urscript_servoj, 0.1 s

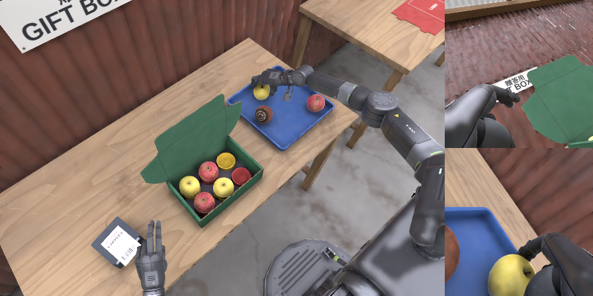R joints 84 27 -89 36 103 -28 -31, 769 -267 851, 31 -2 -95, 85 45 27, 66, tips 15 6 125, 21 88 128, 6 86 125, -10 42 57, -22 42 51. L joints -6 52 22 90 -23 47 84, 481 439 970, 78 -51 -37, -31 21 -93, 96, tips 15 12 123, 24 -105 124, 6 -106 125, -10 -40 67, -21 -39 60. Torso joints 248. Camera 177 418 1855, 41 -31 -86, -64 -77 -2
servoj([1.4595, 0.4695, -1.5567, 0.6309, 1.8050, -0.4828, -0.5383]) # right
rq_move(80) # right
set_thumb([0.015, 0.006, 0.125]) # right
set_index([0.021, 0.088, 0.128]) # right
set_middle([0.006, 0.086, 0.125]) # right
set_ring([-0.010, 0.042, 0.057]) # right
set_little([-0.022, 0.042, 0.051]) # right
servoj([-0.1073, 0.9002, 0.3810, 1.5639, -0.4036, 0.8213, 1.4680]) # left
rq_move(0) # left
set_thumb([0.015, 0.012, 0.123]) # left
set_index([0.024, -0.105, 0.124]) # left
set_middle([0.006, -0.106, 0.125]) # left
set_ring([-0.010, -0.040, 0.067]) # left
set_little([-0.021, -0.039, 0.060]) # left
set_torso([0.248])

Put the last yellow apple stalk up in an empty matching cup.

servoj([1.5032, 0.4988, -1.6018, 0.6963, 1.7761, -0.4892, -0.4571]) # right
rq_move(118) # right
set_thumb([0.014, 0.016, 0.125]) # right
set_index([0.021, 0.083, 0.128]) # right
set_middle([0.006, 0.079, 0.124]) # right
set_ring([-0.011, 0.042, 0.057]) # right
set_little([-0.022, 0.042, 0.050]) # right
servoj([-0.1090, 0.9006, 0.3832, 1.5655, -0.4032, 0.8211, 1.4686]) # left
set_index([0.023, -0.106, 0.124]) # left
set_ring([-0.010, -0.040, 0.066]) # left
